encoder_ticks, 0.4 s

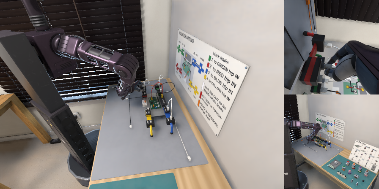R joints 50 78 -121 117 -54 -71 81, 370 -366 113, 58 -60 -55, 80 55 25, 2, tips 11 28 104, 14 48 105, 6 38 52, -9 36 47, -19 35 43. Torso joints 714. Base. Camera -259 -829 646, 64 49 -60, 56 -82 -8
2618,2930,676,3381,1431,1245,2970,2,11,28,104,14,48,105,6,38,52,-9,36,47,-19,35,43,714,0,0,2048

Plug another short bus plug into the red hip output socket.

2486,2893,781,3325,1369,1175,3091,0,19,47,97,17,29,96,6,38,52,-9,36,46,-18,35,43,713,0,0,2048
